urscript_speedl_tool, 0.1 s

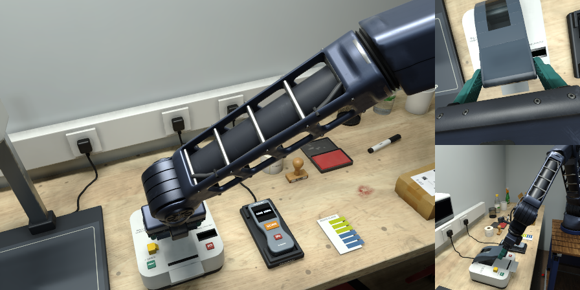R -125 600 492, -13 90 41, 95 0 31, 86. Camera 756, -4 62 79, 100 6 0

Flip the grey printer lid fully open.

speedl(in_tool([0.218, 0.002, -0.078, -0.02, -0.07, -0.02]), a=5)
rq_move(65)
